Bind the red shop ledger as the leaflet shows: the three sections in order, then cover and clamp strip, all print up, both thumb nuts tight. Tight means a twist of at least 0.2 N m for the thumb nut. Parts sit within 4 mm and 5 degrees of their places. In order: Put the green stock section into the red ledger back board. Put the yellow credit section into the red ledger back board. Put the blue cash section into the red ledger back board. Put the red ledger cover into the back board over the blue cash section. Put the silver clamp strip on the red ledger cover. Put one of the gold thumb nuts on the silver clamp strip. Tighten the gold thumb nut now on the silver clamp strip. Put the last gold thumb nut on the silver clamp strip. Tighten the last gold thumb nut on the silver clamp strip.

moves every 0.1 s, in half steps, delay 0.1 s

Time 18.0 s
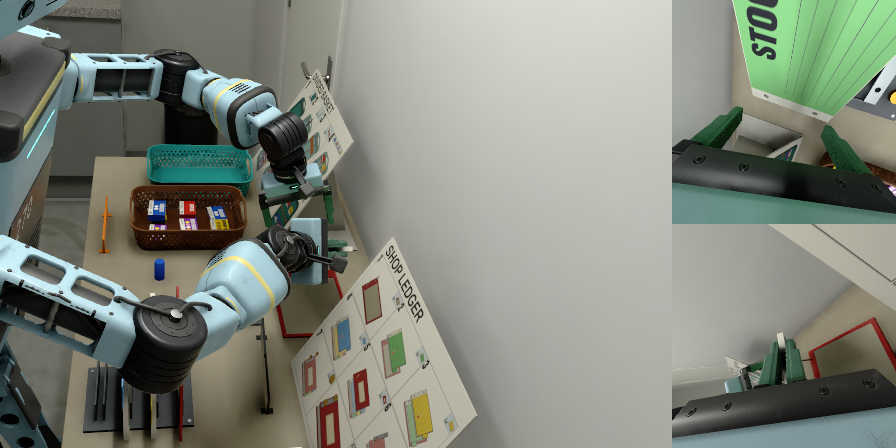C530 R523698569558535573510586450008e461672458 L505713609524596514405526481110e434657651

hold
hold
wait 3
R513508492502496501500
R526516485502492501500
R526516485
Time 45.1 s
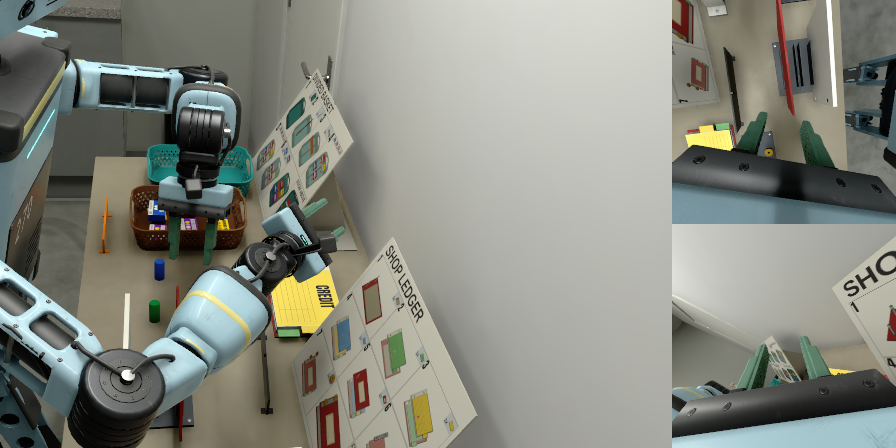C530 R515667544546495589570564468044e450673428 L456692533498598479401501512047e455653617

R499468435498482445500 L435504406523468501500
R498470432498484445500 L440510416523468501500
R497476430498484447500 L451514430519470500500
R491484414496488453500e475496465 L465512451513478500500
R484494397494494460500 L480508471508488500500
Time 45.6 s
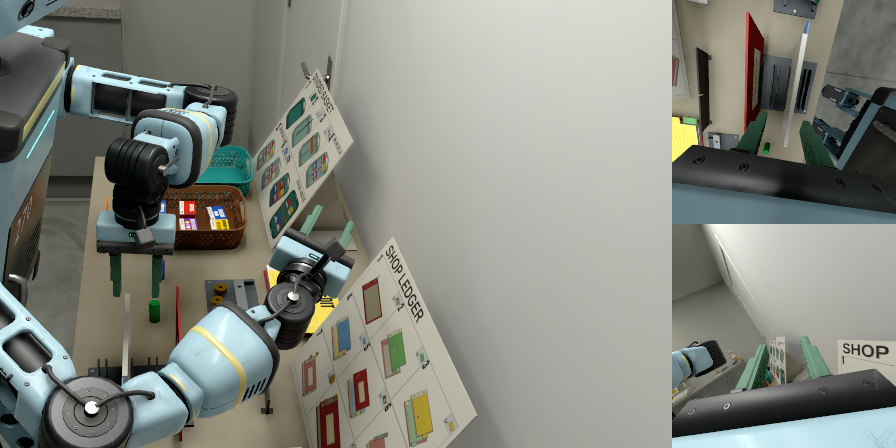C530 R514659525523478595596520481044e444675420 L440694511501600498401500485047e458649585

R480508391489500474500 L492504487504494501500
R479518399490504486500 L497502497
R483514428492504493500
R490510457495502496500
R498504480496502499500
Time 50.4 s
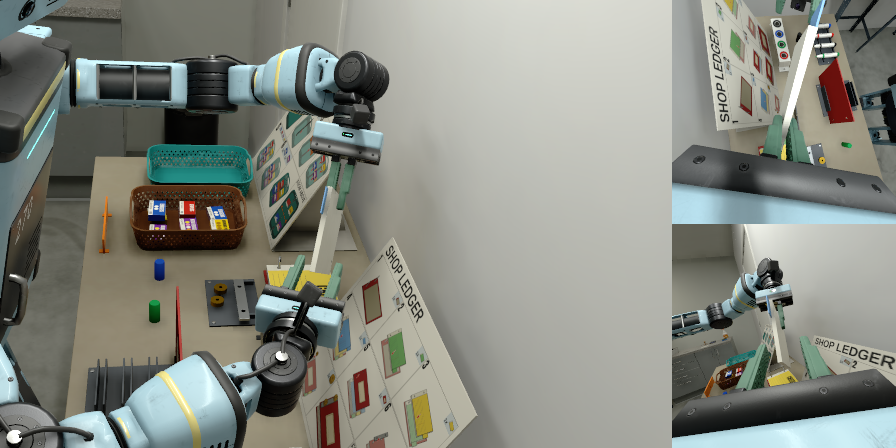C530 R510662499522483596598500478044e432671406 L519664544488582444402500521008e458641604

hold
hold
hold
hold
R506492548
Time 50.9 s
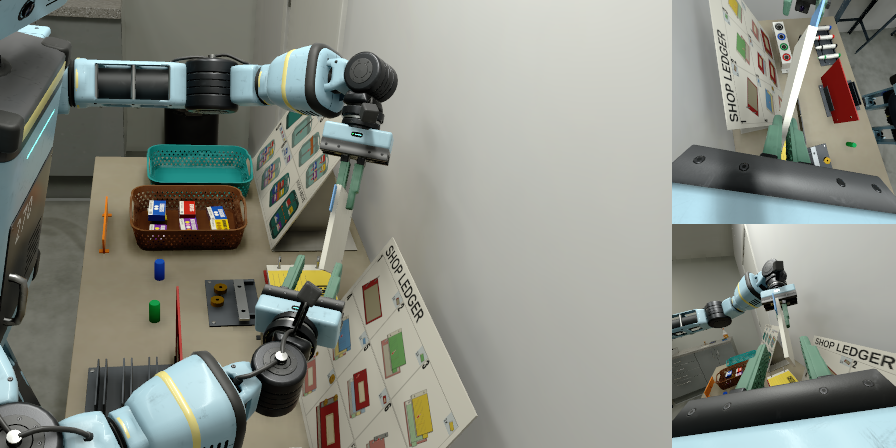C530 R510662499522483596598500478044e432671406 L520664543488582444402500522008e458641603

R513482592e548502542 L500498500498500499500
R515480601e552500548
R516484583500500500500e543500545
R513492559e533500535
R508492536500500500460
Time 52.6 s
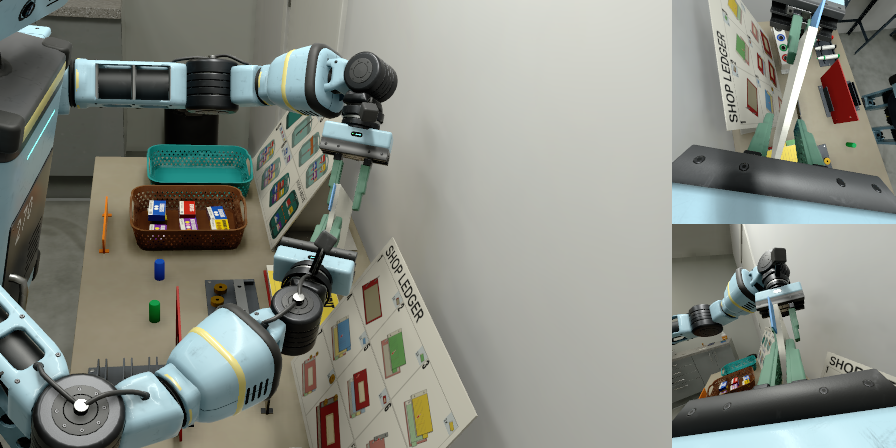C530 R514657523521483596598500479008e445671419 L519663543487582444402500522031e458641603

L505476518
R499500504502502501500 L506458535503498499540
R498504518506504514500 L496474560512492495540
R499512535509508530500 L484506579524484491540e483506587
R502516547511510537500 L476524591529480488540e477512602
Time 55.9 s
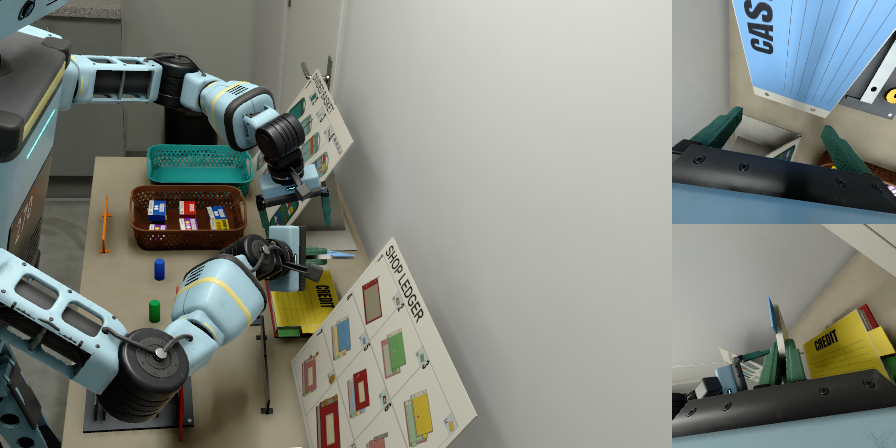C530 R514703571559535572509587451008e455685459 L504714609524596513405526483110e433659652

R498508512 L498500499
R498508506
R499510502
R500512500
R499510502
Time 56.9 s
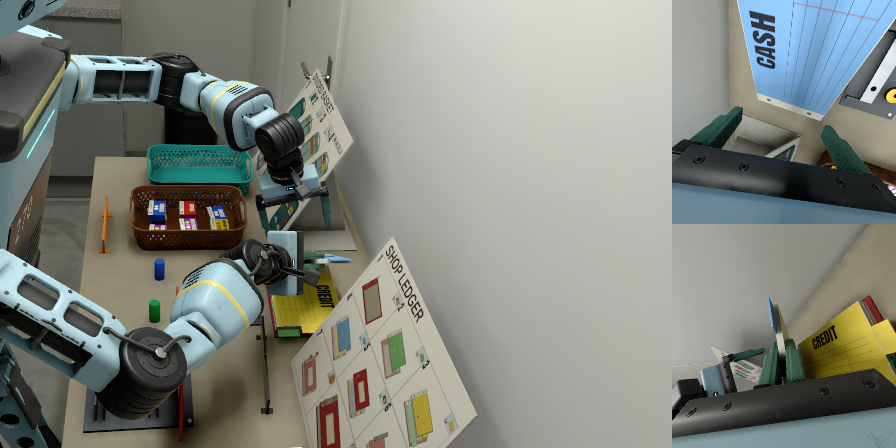C530 R514708573559535572508587451008e453688462 L504714609524596513405526483110e433659652

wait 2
R500500500498500499540
R500500500498500499540
R499500502500500500540
R500500500500500500540
R500500500500500500540
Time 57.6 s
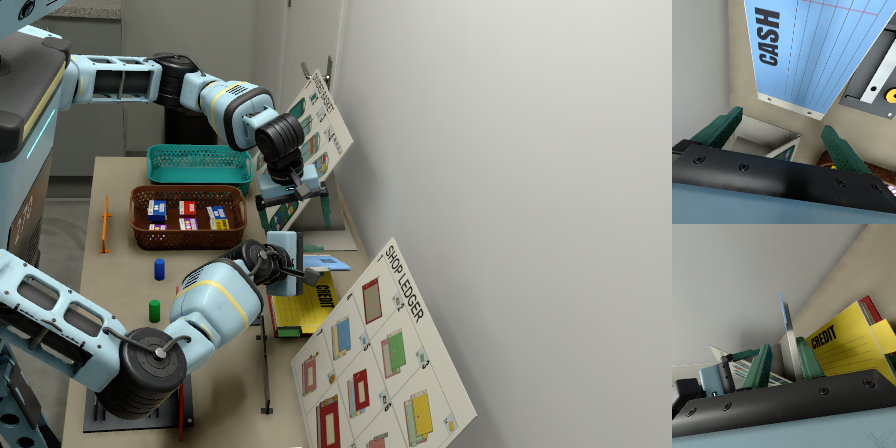C530 R514709573559535572509587451049e453688462 L504714609524596513405526483110e433659652

R502498501500500500540
R502498501500500500539
hold
hold
hold
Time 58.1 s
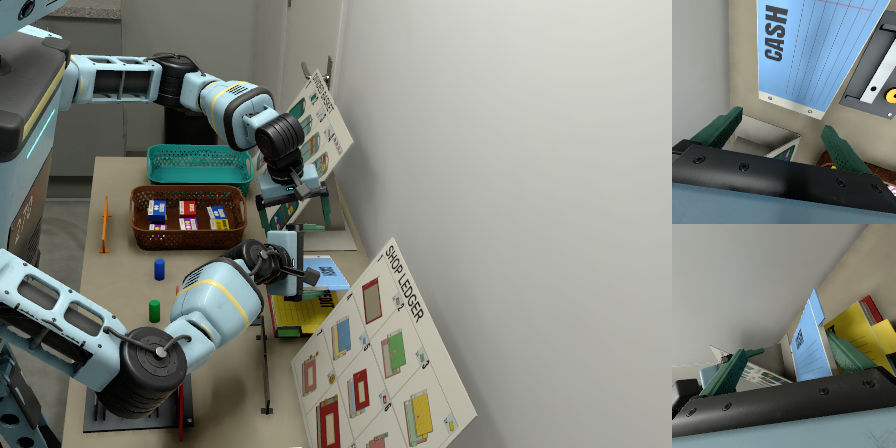C530 R514708573559535572509586451110e453687462 L504714609524596513405526483110e433659652

R500502500498500499500
R500514500486500498500
R500528500472502495500
R500532500466502494500
R499534497466502496500
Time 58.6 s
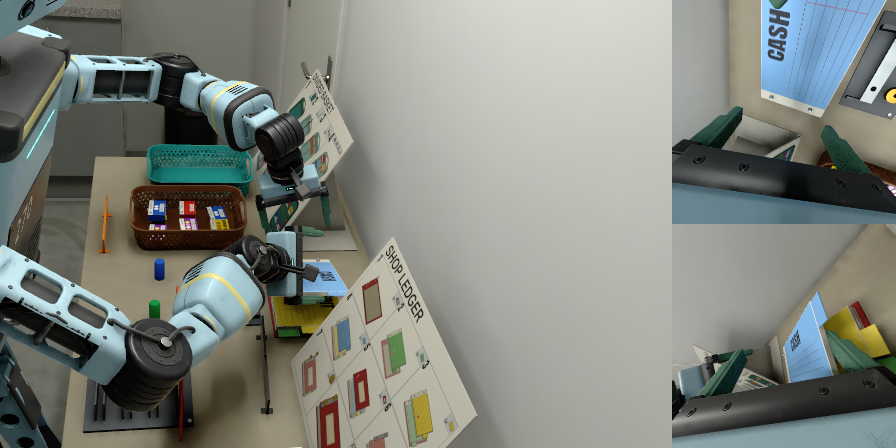C530 R514714573562547563511574434110e456684465 L504714609524596513405526483110e433659652

R501532496466500496500
R501534496466500496500
R501534498466500496500
R499530496468500494500
R502520486480500496500
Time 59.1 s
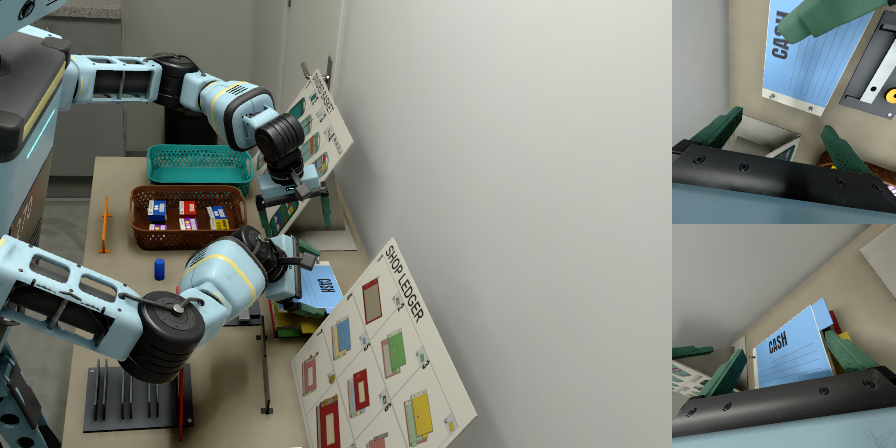C530 R514723572564560547514551415110e458678473 L504714609524596513405526483110e433659652

R502506480496500501500
R501466484511500504500
R497422495526500504460 L498494493497504501460
R497402491540500506460 L481466459484518505460
R498404479548500507460 L462436419471534512460
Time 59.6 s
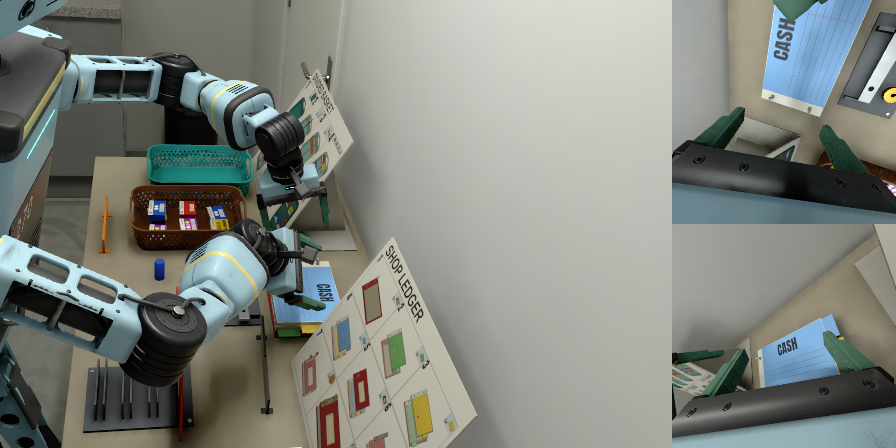C530 R514707568562552559512568428083e459677463 L501709603522598503403522490083e432658652

R500408458550496501460 L454422400469540513460
R503408444549490490468 L452424393469538513470e516478488
R505400443536480473500 L449438390472534514500
R503390449522474457500 L445450387476530516500
R502390446513472443500 L442470383483522514500
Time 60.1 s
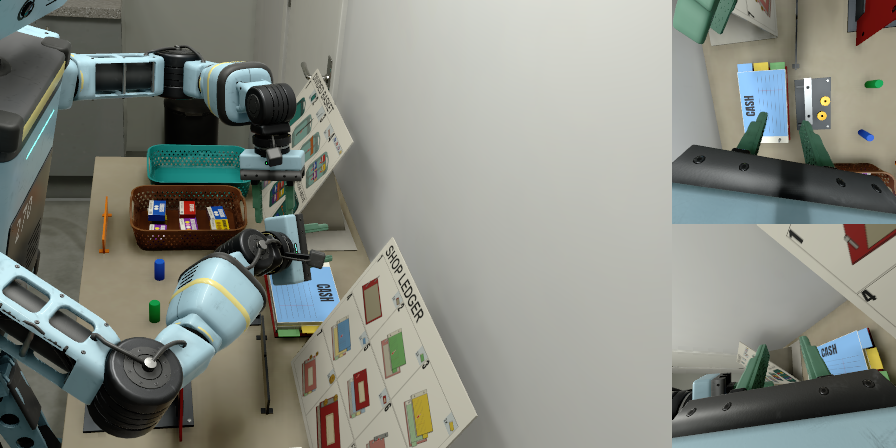C530 R515679554557515581539582457043e455677440 L488692573506596474402510517046e437654648

R502404440510474440500 L442484383490514512500
R501422435506476439500 L442492383498504512500
R499442435501478442500 L443492386503496509500e549492423
R500458433501480444500 L445494387510488507500e551482411
R497466434500480446500 L447494389515480505500
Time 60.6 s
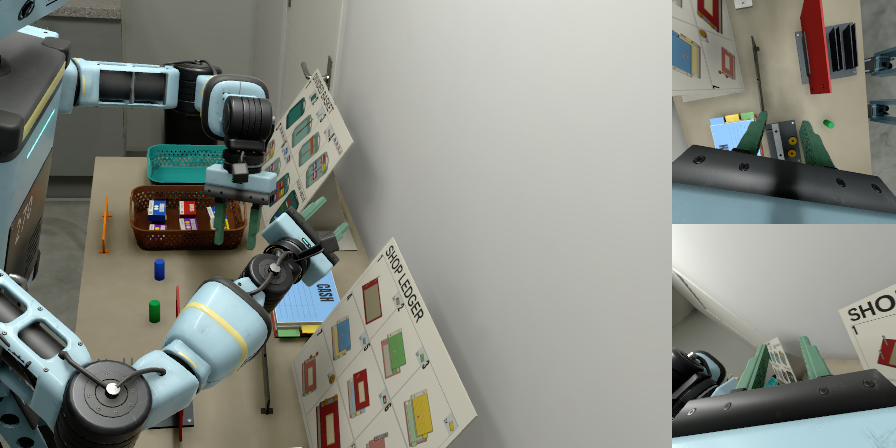C530 R515662536538485591584548473043e448674425 L472690541498597477401501515046e450653629

R498472432498482447500 L448498392520472504500
R497474428496484446500 L449500394524466503500
R489484413494488452500e476492463 L454506406525466501500
R484496397492492460500e464486449 L460512419523468501500
R480508391489500474500e451484441 L472514443515476500500
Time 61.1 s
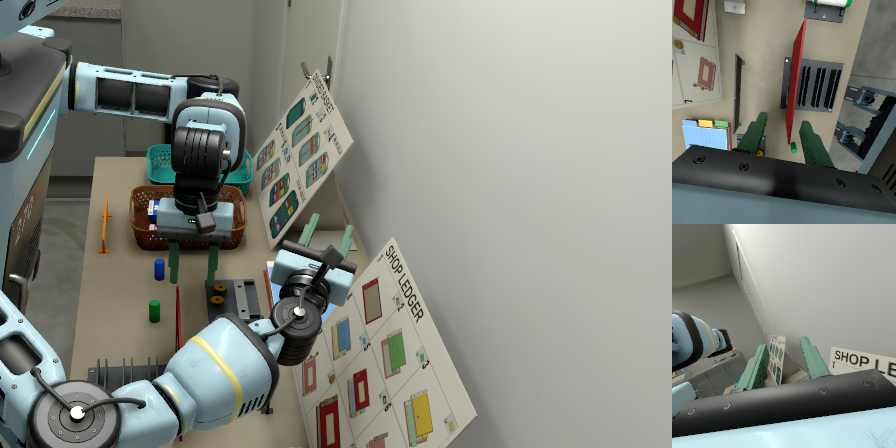C530 R513658515520477595598508482043e441673415 L461691516500600496401499488046e459648595

R479516399490504486500e446482439 L483510467509486499500
R483514428492504493500 L492506487504494499500
R490510457494504498500
R495504482496502499500
hold
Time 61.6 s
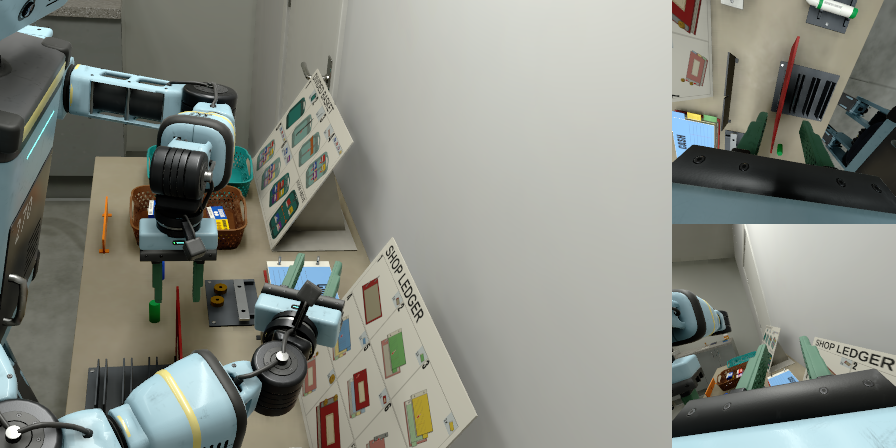C530 R509661497522483596598500478043e431669405 L459692512500600500402500481046e459647588

R500500500
hold
L500506500500500500484
L504538501
L506570502500498500500
L505574504
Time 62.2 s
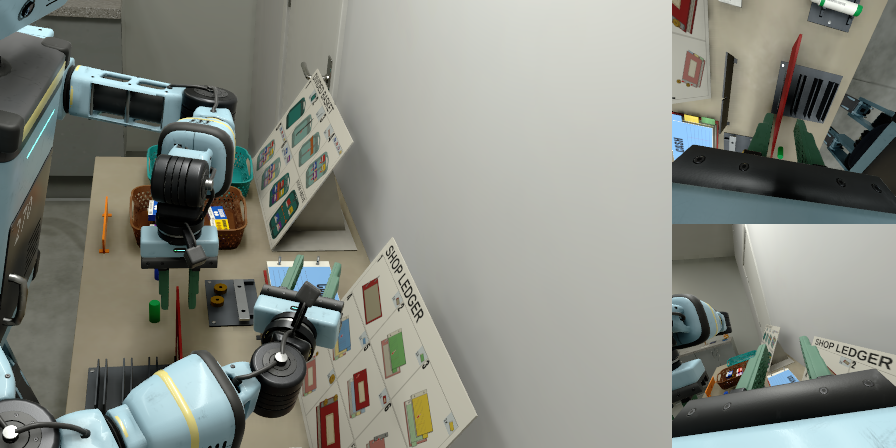C530 R509661497522483596598500478043e431669405 L459700512500600500402500481030e458652589

L502562501
L500544500
L500528500
L500514500
L500506500
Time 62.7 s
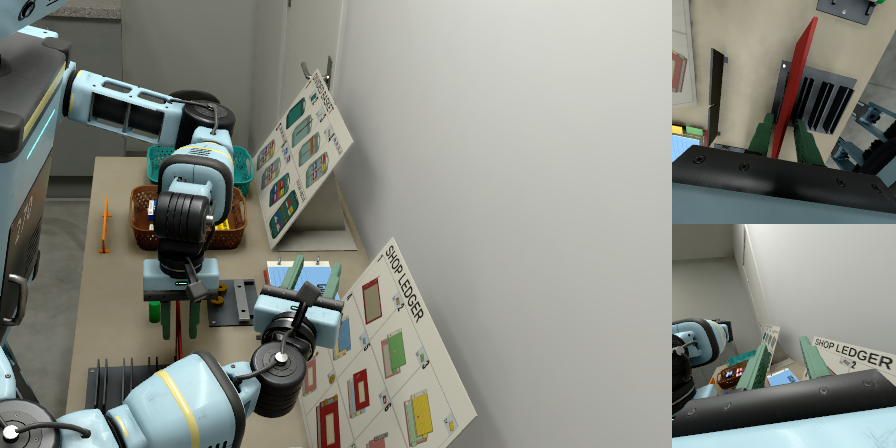C530 R509661497522483596598499478043e431669405 L460711512500600500402500480030e458658589

hold
L500500500500500500470
hold
hold
hold
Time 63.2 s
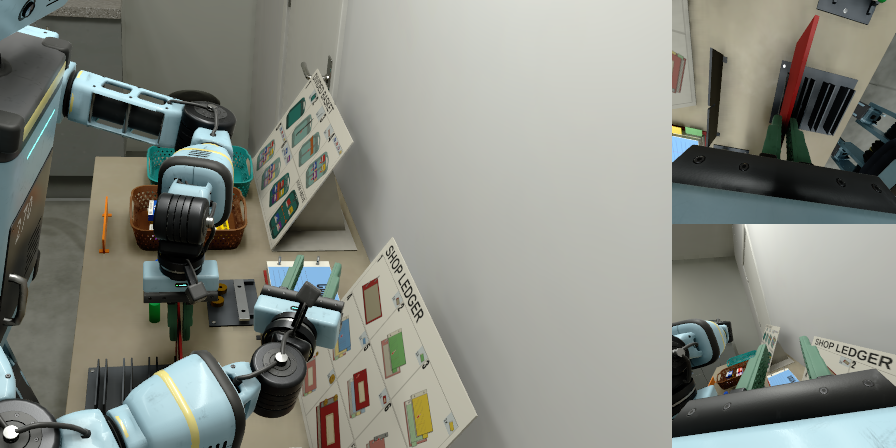C530 R509661497522483596598500478043e431669405 L460711512500600500402500480004e458658589

hold
hold
L500472500
L500442500e506464502
L500412500e506446500
L500392500
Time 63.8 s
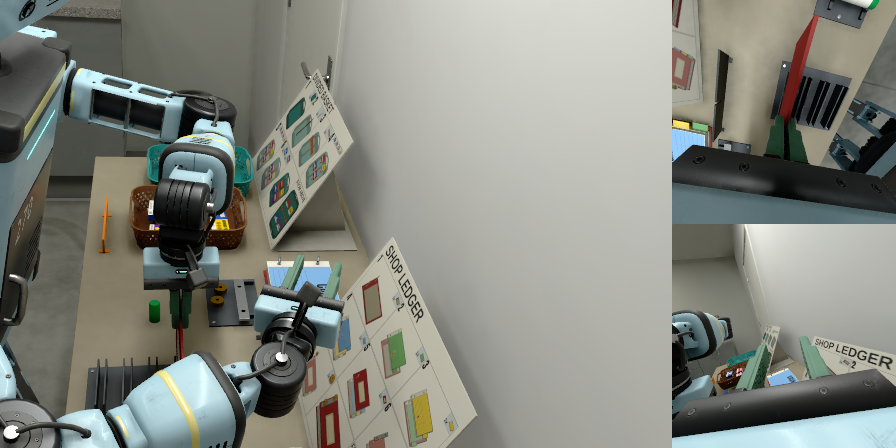C530 R509661497521483596598500478043e431669405 L460700512500600500402500480003e459651589

L500384500
L502386501e499414497
L513388506496502501500e497410510
L531396516492506500500
L559430531483512501500
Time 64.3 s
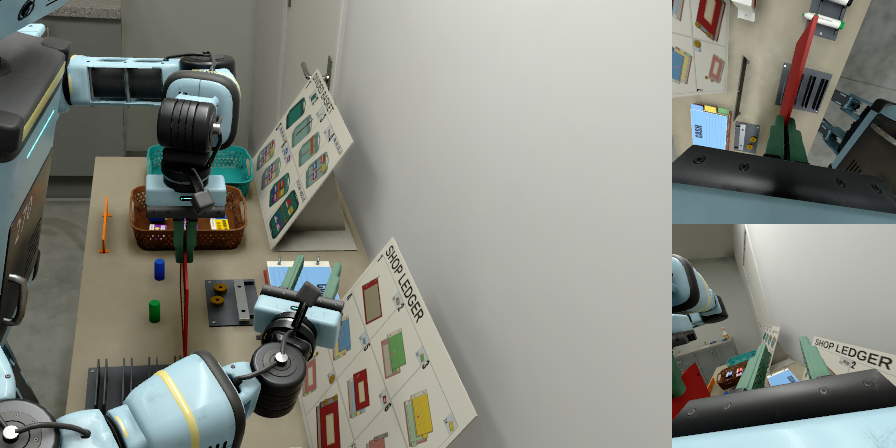C530 R509661497522483596598500478043e431669405 L463669514500600497402500483003e458632591

L587464542475516500500
L602486551470518501500
L602494551471518499500
L602496551471518499500e494526553
L602494551471520499500
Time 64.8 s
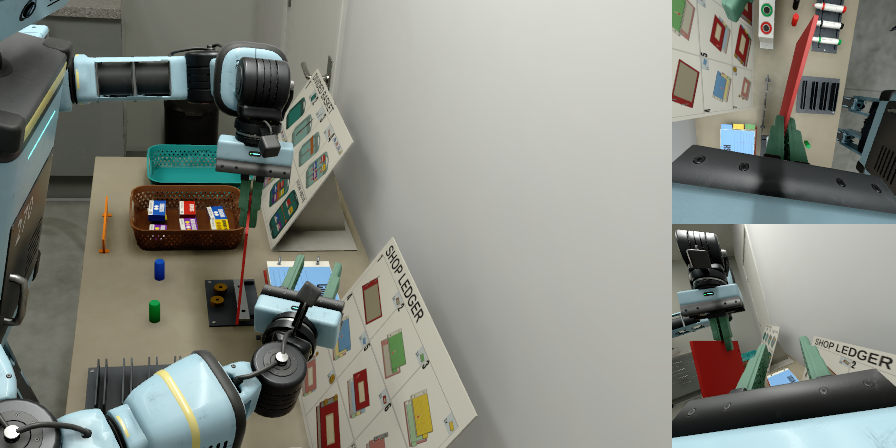C530 R509661497522483596598499478043e431669405 L491664529496595469400496502003e458638607

L602494551471520499500
L602496551471518499500
L594494548471518499500
L585492543475516499500
L563496532482512498500
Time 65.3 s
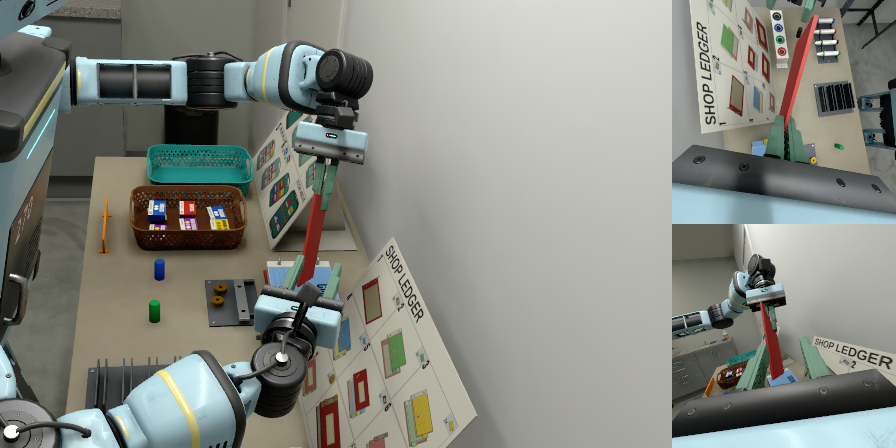C530 R509661498522483596598500478043e431669405 L514663542489585448402498518003e458641607

L538496518488508498500
L518498508494504498500
hold
hold
hold
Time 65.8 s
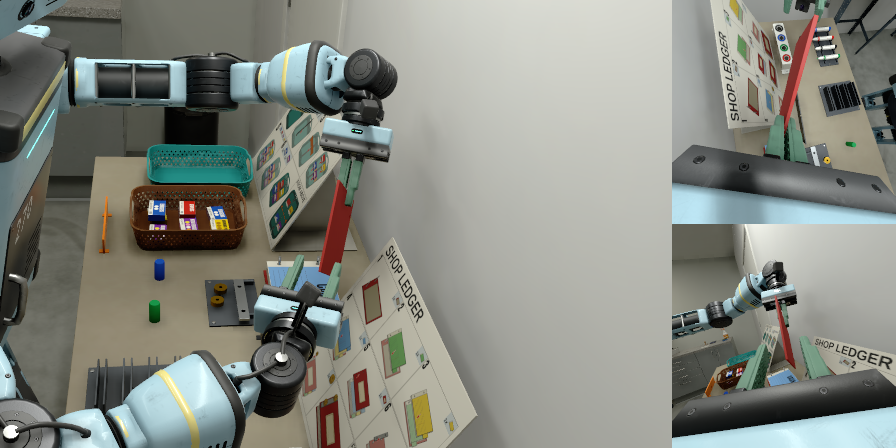C530 R509661497522483596598500478043e431669405 L520662544488582444402500522003e458640604

hold
R506490548
R513480592
R515480601
R514486582 L501500503
R513490559
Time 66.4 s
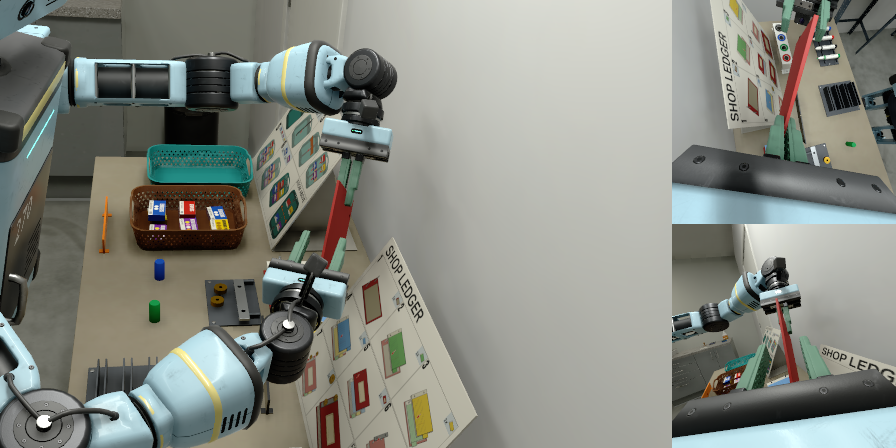C530 R512658515521483596598500478043e441671414 L520662544488582444402500521003e458640604

R510492537500500500460
R503496518500500500460
R500498506500500500465
hold
hold
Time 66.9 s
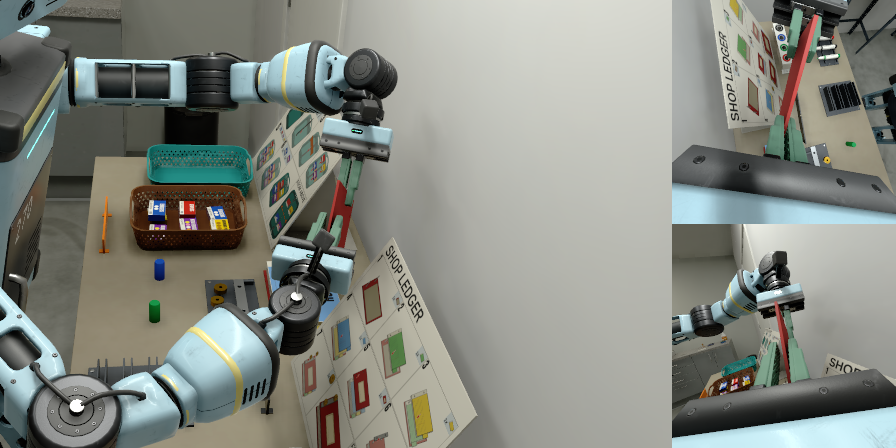C530 R513656522521483596598499478004e444671418 L519662544488582444402500522003e458640603

R498500499
hold
hold
L502500501500500500527
hold
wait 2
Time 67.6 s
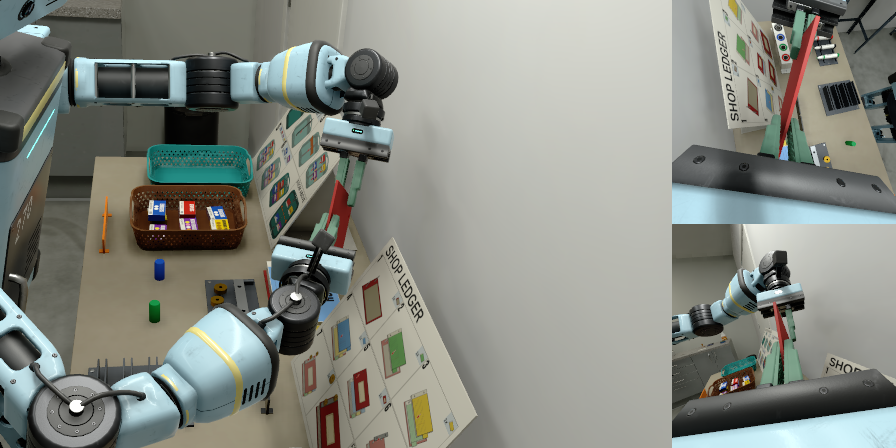C530 R513656522521483596598500478003e444671418 L520662544487582444403500522026e458640603

hold
hold
L501486509
L507462525
R501502509504502508500 L502462547505496497540
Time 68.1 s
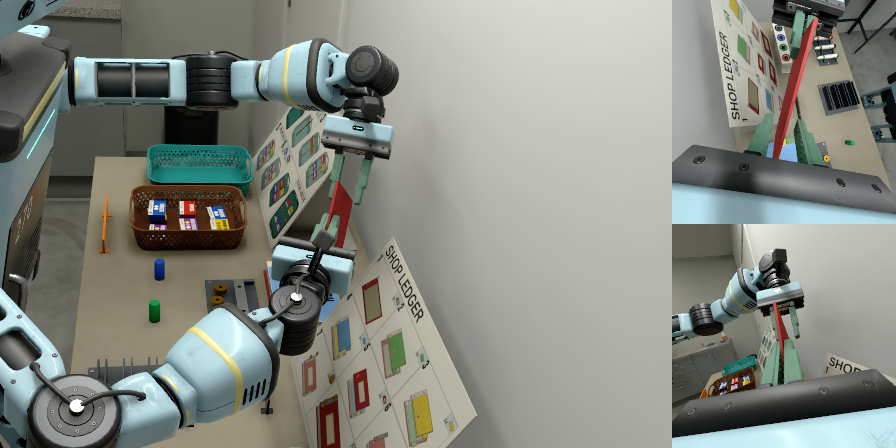C530 R513656522521483596598500478003e444671418 L520659547488582444402500522030e458637603

R502508526508506521500 L488492565517488493540e488496574
R502516540511510531500 L481518582526482489540
R501516551513512538500 L474526597531478489540
R501520557515512545500 L470532610536476486540
R502526559514514550500 L468544616538474485533
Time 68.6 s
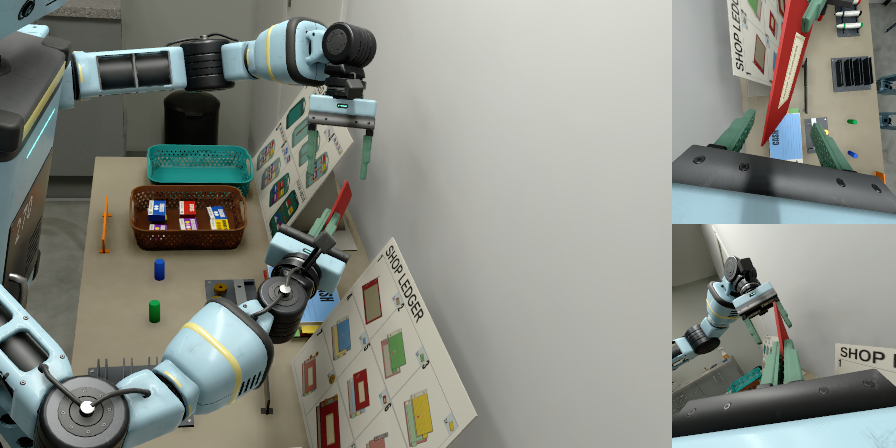C530 R514660533535482592591531472003e446675423 L515662570505594466400507505092e452639627

R502532561513514552500 L467558613538476487500
R501540563511516554500 L470574602533478489500e455518576
R501554563507516557500 L475588587528482490500
R502570561502518559500e517520552 L479602573526484491500
R503586558498520560500e516522557 L484610558519488493500
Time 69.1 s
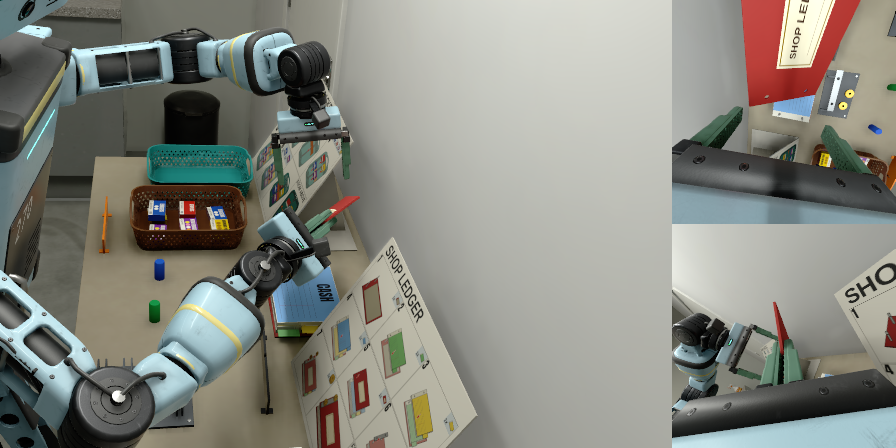C530 R514676551556503583552577462003e450681435 L507686598520598499403520488110e440646647

R501594551495518557500e513522559 L488610546514490494500
R500592542493518548500e509518553 L487604540514492496500
R499580531492516537500e507512544 L490588532512492495500
R500564521493512529500e506510535 L492570525509494497500
R500546515495508522500 L494550519507496498500
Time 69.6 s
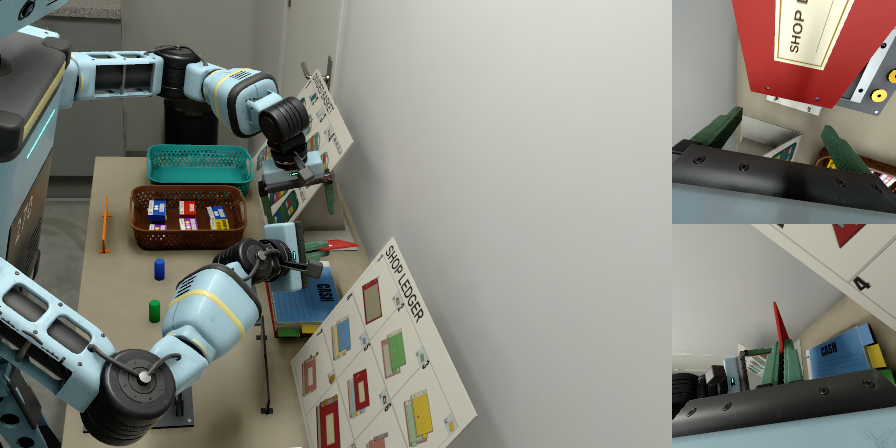C530 R514696560560530574516587452003e453685448 L504709607523597511404525484110e434656652

R499528510496506513500 L496532513
R499514504498504508500 L498516506503498499500
R499504502
L498502499500500500500
L500500500
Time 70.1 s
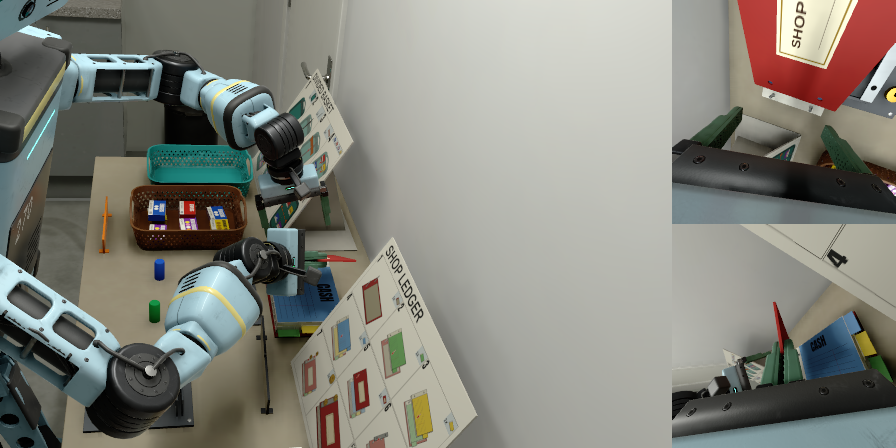C530 R514700562560536571508586450003e453686451 L504714609524596513405526483110e433658652

hold
hold
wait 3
R503508516500498500500
R506514533
R503514537500498500500
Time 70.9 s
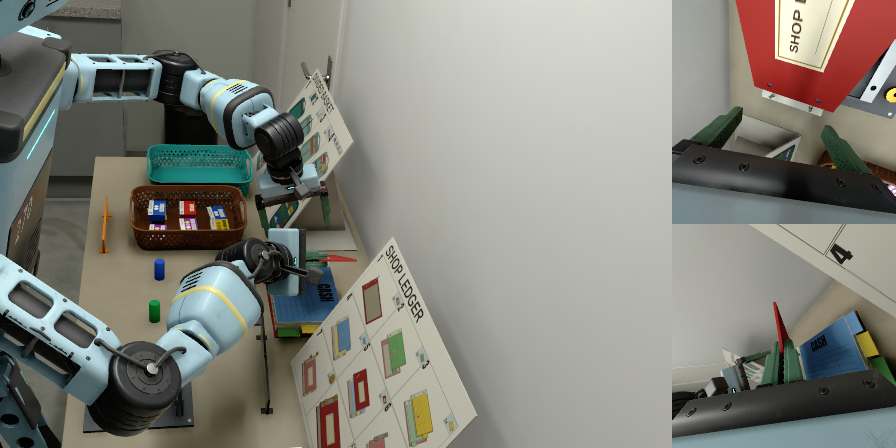C530 R515702565560536572509586450003e454686454 L504714609524596513405526483110e433658652

R497510530
R496506520
R496508511
R498510506
R499510504
